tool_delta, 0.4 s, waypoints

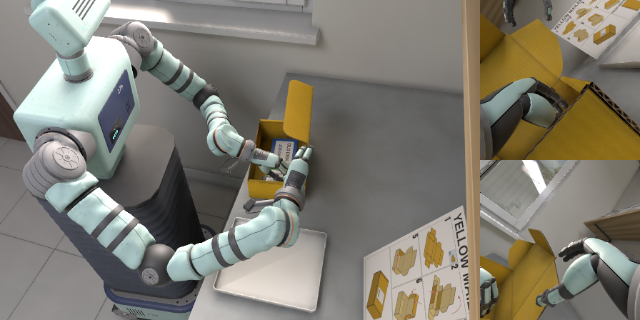R 71 743 608, 20 65 73, 40 -74 54, 72, tips 13 -3 104, 17 82 105, 3 82 105. L 37 910 700, 49 86 -17, -81 52 28, 8, tips 13 -31 104, 18 -52 105, 3 -52 105. Base. Camera 952, -7 76 65, 100 9 0

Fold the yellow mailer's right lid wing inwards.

R472494500517515545499t500500500i501500501m500500500 L497504509499499501530t496530502i500500500m500500500 B500500500
